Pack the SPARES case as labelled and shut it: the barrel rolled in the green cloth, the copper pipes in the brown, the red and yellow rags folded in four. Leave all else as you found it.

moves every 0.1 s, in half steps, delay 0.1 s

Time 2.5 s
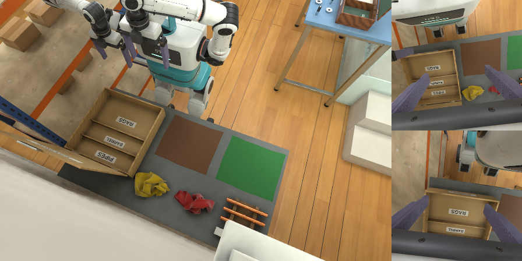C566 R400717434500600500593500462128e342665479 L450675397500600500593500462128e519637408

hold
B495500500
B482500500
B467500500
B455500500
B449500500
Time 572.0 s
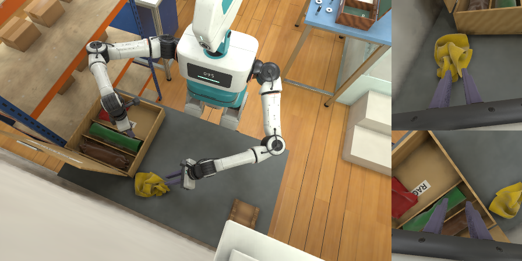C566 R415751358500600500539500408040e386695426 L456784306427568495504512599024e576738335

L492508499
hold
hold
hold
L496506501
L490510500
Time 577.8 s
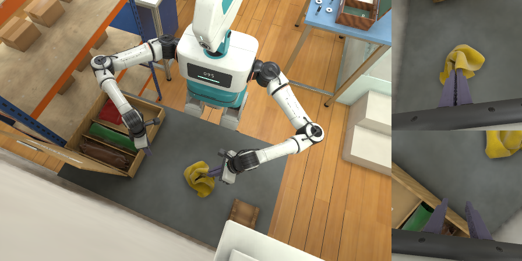C566 R437763338505599488522487403040e393698409 L509765310449586501525514596003e610721340

hold
hold
hold
hold
hold
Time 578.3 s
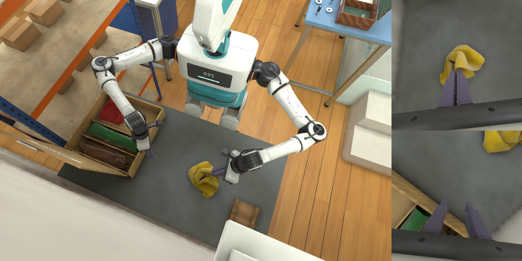C566 R439764336505599486521486403040e394698408 L512765310451587502527513595003e612720341

R523506501502508489500 L500500500500502500500
R547512504503516480497
R557514504502518479500
R557512504502518479500
R555512505504516478500
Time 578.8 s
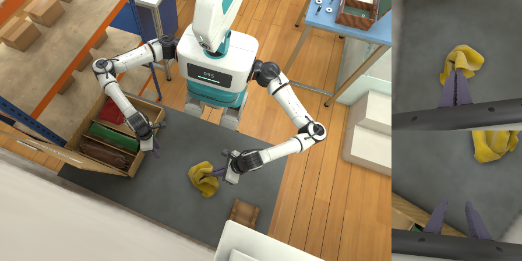C566 R448766336516598487508485401040e394700407 L512765310451587502527513595003e612720341

R556512502504516478496
R556514502502518479500
R556512502501518477500
R554512503501516477500
R554512503504516478497
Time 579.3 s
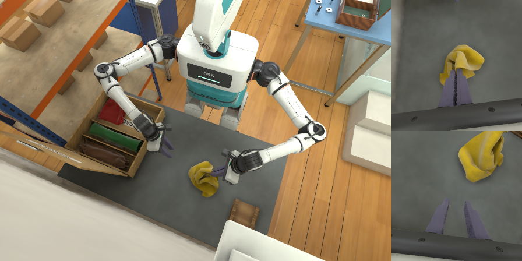C566 R464770337534593485489488401035e394706406 L512765310451587502527513595003e612720341

R556512502504518478500e500514500
R556512502502518479500
R553510502502516479500
R553510502503516476500
R553512502501518477500
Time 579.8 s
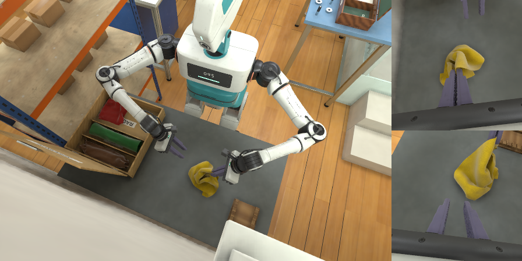C566 R479773337549585481471495404032e395711406 L512765310451587502527513595003e612720341

R550510501502516479497
R531506502501510487500
R510502500
R500500500
hold
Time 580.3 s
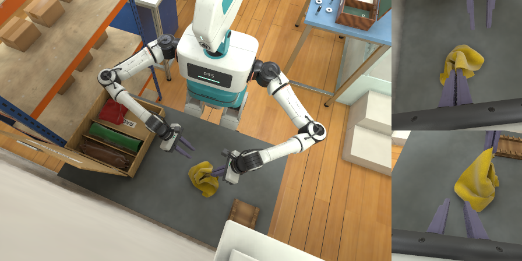C566 R487775338557578476461500408029e395716406 L512765310451587502527513595003e612720341

hold
hold
R497492495497500492500 L504470499e506484501
R494482492494500485500 L510440497e503470498
R493478493493500480500 L512426499
R493478493493500480500 L512428499499500498500
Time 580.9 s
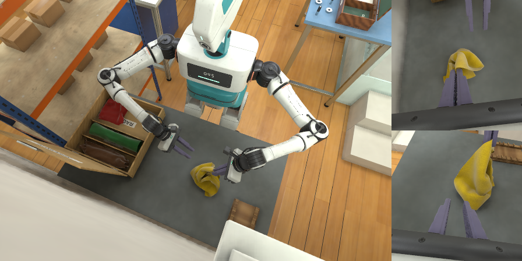C566 R486772337563573474461500408029e393717409 L514757310451587502527513595003e612717341

R491478491492500481500 L510430497
R494478492492500481500 L510430497500500500500
R494480492493500480500 L512430499
R493480493493500480500 L510428500
R493478493492500481500 L507426500
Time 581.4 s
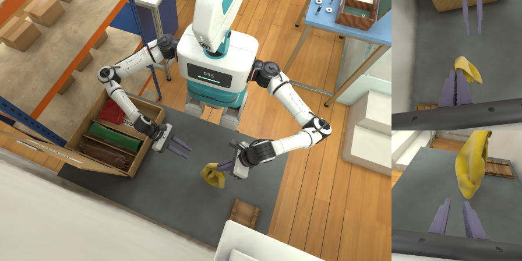C566 R484766334575559469461501408029e390723416 L517737309451587501527514595003e611710340

R491478491492500481500 L507422500
R491478491492500481500 L506422501
R493476493493500480500 L506422501
R493476493493500480500 L506422501
R493478493492500481500 L507422500
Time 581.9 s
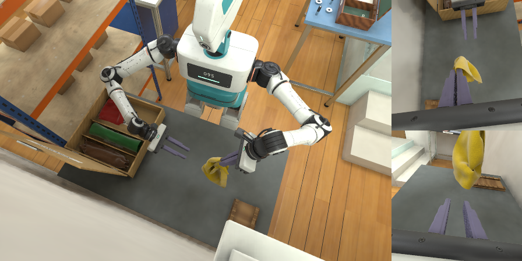C566 R482760332584542465462501408029e390730421 L519715309451587502527514595003e606701338

R490478493492500481500 L506420501
R491478494492500481500 L506426501
R495486496 L503456500
R499496498499500496500 Le500486503
hold
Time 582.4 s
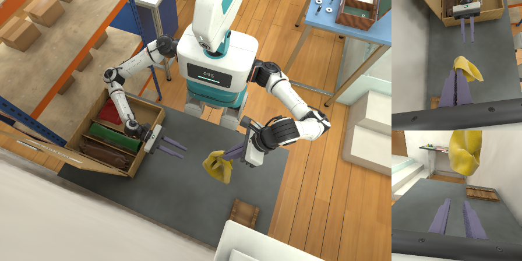C566 R480755331589528463462500408029e390736425 L520699310451587502527514595003e600691337

L500500500
hold
hold
hold
hold
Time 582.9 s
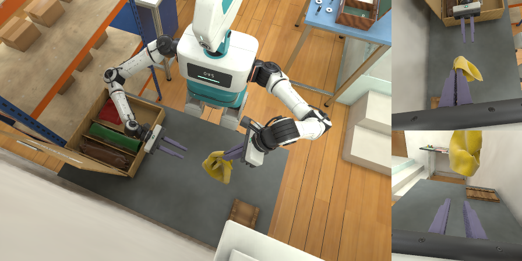C566 R480755331589528463462500408029e390736425 L520699309451587501527514595003e601690337

hold
hold
hold
hold
hold
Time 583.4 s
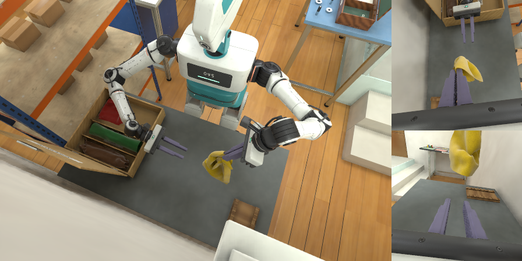C566 R480755331589528463462500408029e390736425 L520699309451587501527514595003e601690337

L500614497
L500722497
L503682500
L501562504
L498416501
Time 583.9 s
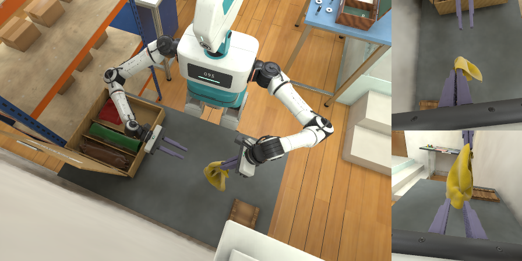C566 R480755331589528463462501408029e390736425 L520731309450587502527514595003e611707340

L499304498e435404477
L501330502e445410488
R500500500 L499438506
L500586497
L501700494
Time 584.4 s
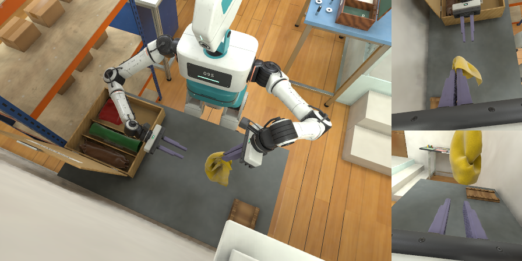C566 R480755331589527463462500408029e390736425 L519704310451587501527514595003e602692337

L503674500
hold
L500472503
L498420501
L500432500
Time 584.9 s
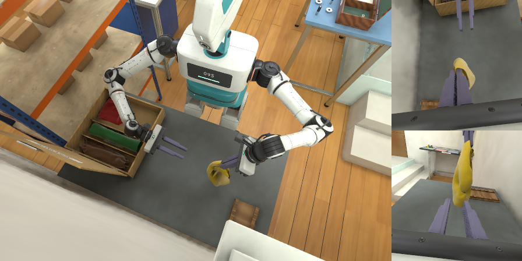C566 R480755331589528463462500408029e390736425 L520725309450587501527514595003e611706340

L501472502
hold
hold
hold
hold
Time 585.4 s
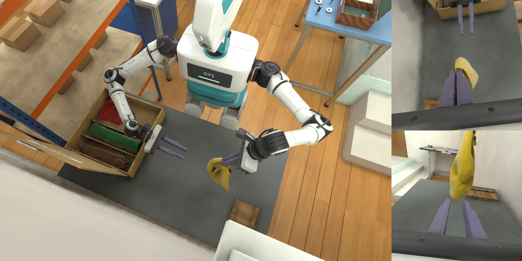C566 R480755331589528463462500408029e391736425 L520719309451587501527514595003e608702338

hold
hold
hold
hold
hold
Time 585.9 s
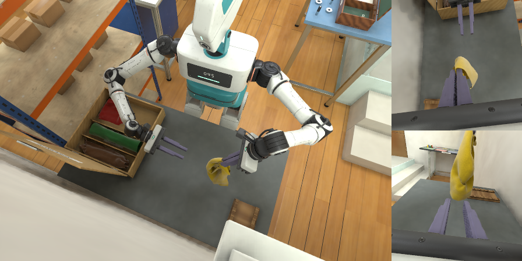C566 R480755331589528463462500408029e390736425 L520719309451587501527514595003e608702338

hold
hold
hold
hold
hold
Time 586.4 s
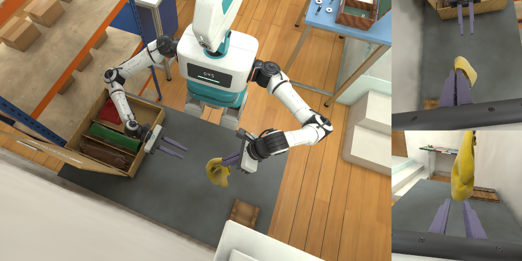C566 R480755331589528463462500408029e390736425 L520719309451587501527514595003e608702338

hold
hold
hold
hold
hold
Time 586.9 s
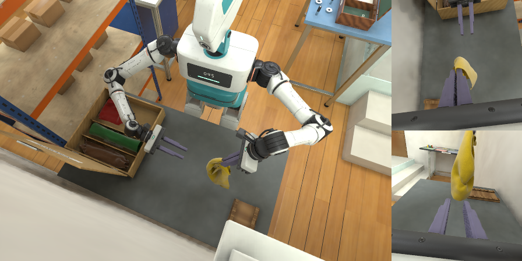C566 R480755331589528463462500408029e390736425 L520719309451587501527514595003e608702338

hold
hold
hold
hold
hold
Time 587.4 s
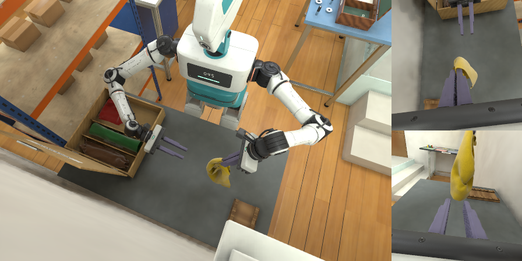C566 R480755331589528463462500408029e390736425 L520719309451587501527514595003e608702338

hold
hold
hold
hold
hold
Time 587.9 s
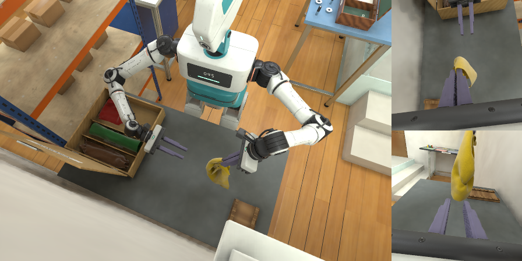C566 R480755331589528463462500408029e390736425 L520719309451587501527514595003e608702338

hold
hold
hold
hold
hold
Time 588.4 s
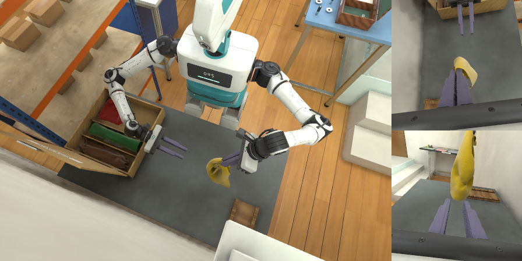C566 R480755331589528463462500408029e390736425 L520719309451587501527514595003e608702338

hold
hold
hold
hold
hold
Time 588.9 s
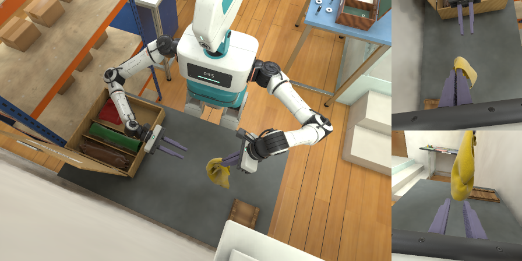C566 R480755331589528463462500408029e390736425 L520719309451587501527514595003e608702338

hold
hold
hold
hold
hold
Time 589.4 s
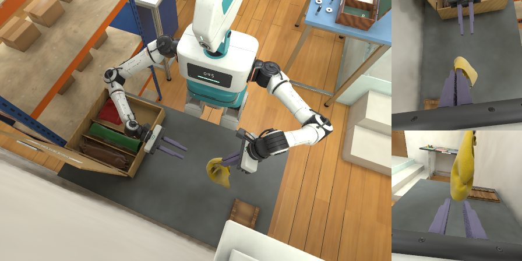C566 R480755331589528463462500408029e390736425 L520719309451587501527514595003e608702338

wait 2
R497490502499500498500 L499498498500484500500
R495478503497500495500 L497498500500468500500
R493474505497500492500 L498496501500464500500
R495476503497500492500 L499496498500464500500e514488510
R494476502497500492500 L499498498500462500500
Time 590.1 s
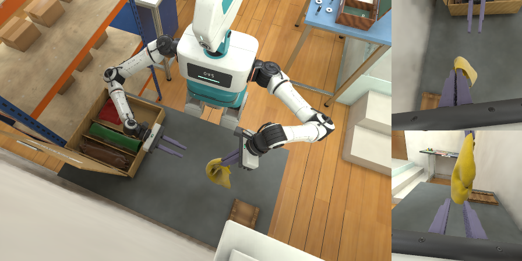C566 R479751332590524463462500408029e390736426 L520718309451587492509514599003e610701340

R492476503497500492500 L499498498500462500500
R492474503497500492500 L499496498500464500500
R493476505497498492500 L500496500500464500500
R492476503497500492500 L500498500500462500500
R492476503497500492500 L500498500500462500500
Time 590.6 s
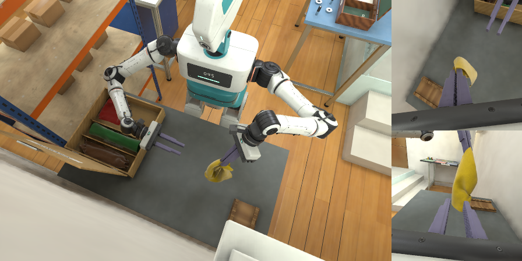C566 R477745332591517463462500407029e390737428 L519718309457587476474514596003e611698341

R494474502495500493500e496494505 L500496500500464500500
R494478502497500495500 L500496500500464500500
R497486502 L503498500500462500500
L501498502500462500500
L501498502500464500500
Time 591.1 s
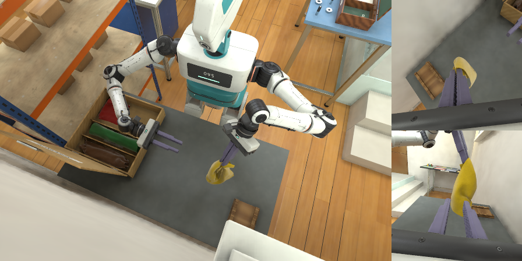C566 R476739333592511462462500408029e389736430 L519717309468587462442514581003e607694339

L501498502500466500500
L503498500500478500500
hold
hold
hold
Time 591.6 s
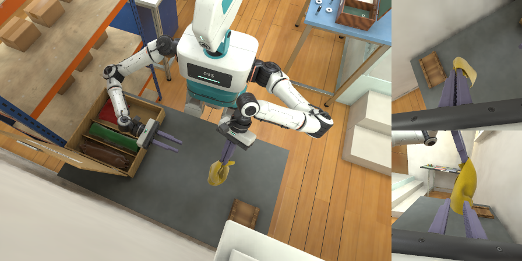C566 R476739333592511462462500408029e389736430 L520716309478587456425514565003e602690338

hold
hold
hold
hold
hold
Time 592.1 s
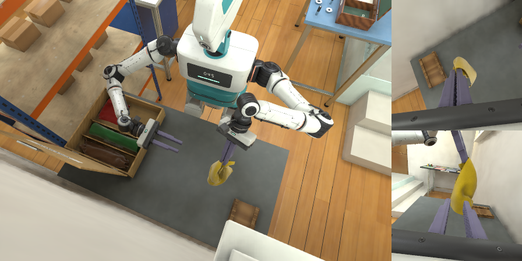C566 R476739333592511462462500408029e389736430 L520716309478587456425514565003e603690338

hold
hold
hold
hold
hold
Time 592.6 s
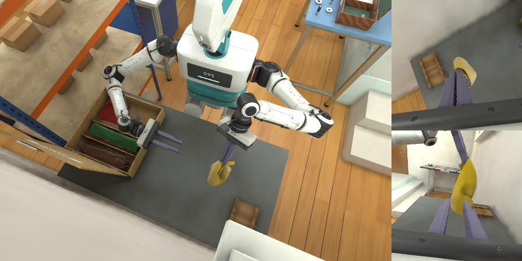C566 R476739333592511462462500408029e389736430 L520716309478587456425514565003e603690338

hold
R503508498 L499496498498484501500
R509516496 L500494497498468501500e476476497
R512518496501500502500 L498496497500464500500e470464499
R512518496 L499496498500464500500e472460502
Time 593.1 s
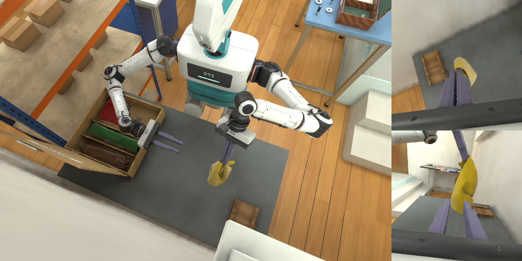C566 R477741333592511462462499408029e390737429 L520716309483587453418514556003e600688338

R509518496502500503500 L502494499500464500500e472458505
R509520496 L502494499500464500500e471458508
R509518496501500502500 L500496497500462500500e468456510
R512518496501500502500 L500496500500464500500e466456512
R512518496502500503500 L500494500500464500500e468458513
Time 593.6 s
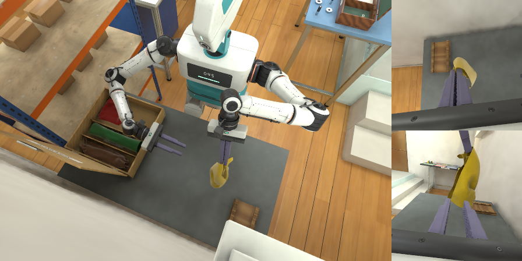C566 R479746331592514462462500407029e391738427 L520715308500587450404514524003e592677339

R509518496 L502494499500464500500e466460514
R509518496500500503500 L500496500500464500500e464462515
R511518495500500503500 L500496500500464500500e466462517
R511518495501500502500 L500494500500464500500e464464518
R509518496502500503500 L498494501498464501500e462468519
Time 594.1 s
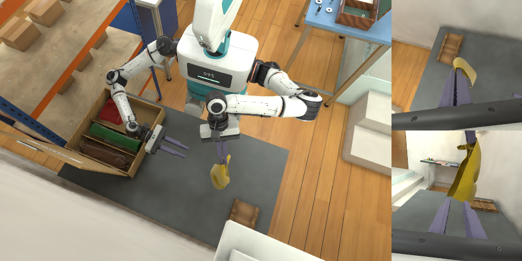C566 R482750330591516463462500407029e392740425 L520714308517587454401514490003e583666344

R510518497 L500496503498464501500e462470519
R510518497 L500496503500464500500e461472521
R511518495501502502500 L500494503500464500500e458474520
R511518495502502503500 L500494503500464500500e458476520
R510516497501500504500 L500494503500464500500e458478520
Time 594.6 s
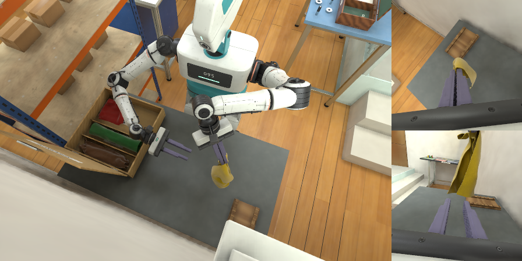C566 R485756329591518462462501408029e393741423 L520712309532587462411514457003e572658349

R509518496 L500496503500468500500e461484518
R505510497 L498498501500480500500
hold
R500500500
hold
